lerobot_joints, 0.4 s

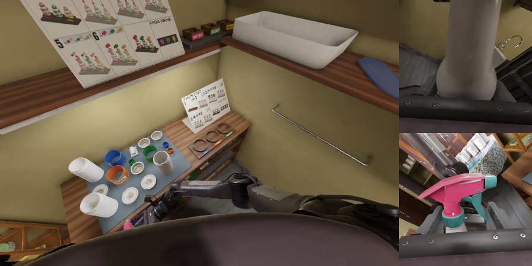R joints 31 -7 -95 49 -40 37 46, 147 268 942, -58 79 -17, 67 35 -66, 84. L joints -8 53 -79 68 -2 66 37, 78 183 859, 9 -98 -17, -77 -18 61, 82. Torso joints 945. Base. Head -7 53. Camera 127 -6 1648, 60 -7 -80, -12 -99 0
{"right_j1.pos": 30.9, "right_j2.pos": -7.0, "right_j3.pos": -94.7, "right_j4.pos": 49.5, "right_j5.pos": -40.4, "right_j6.pos": 36.6, "right_j7.pos": 45.8, "right_grip.pos": 77, "left_j1.pos": -7.8, "left_j2.pos": 53.1, "left_j3.pos": -79.3, "left_j4.pos": 67.6, "left_j5.pos": -2.5, "left_j6.pos": 65.8, "left_j7.pos": 36.8, "left_grip.pos": 75, "t1.pos": 945.0, "forward.pos": 0.0, "left.pos": 0.0, "turn_left.pos": 0.0, "pan.pos": -6.9, "tilt.pos": 52.6}

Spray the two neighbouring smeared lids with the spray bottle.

{"right_j1.pos": 30.5, "right_j2.pos": -5.5, "right_j3.pos": -93.9, "right_j4.pos": 52.4, "right_j5.pos": -40.6, "right_j6.pos": 34.8, "right_j7.pos": 46.1, "right_grip.pos": 43, "left_j1.pos": -7.7, "left_j2.pos": 53.2, "left_j3.pos": -79.2, "left_j4.pos": 67.7, "left_j5.pos": -2.5, "left_j6.pos": 65.9, "left_j7.pos": 36.9, "left_grip.pos": 71, "t1.pos": 945.1, "forward.pos": 0.1, "left.pos": 0.0, "turn_left.pos": 0.0, "pan.pos": -6.8, "tilt.pos": 52.6}
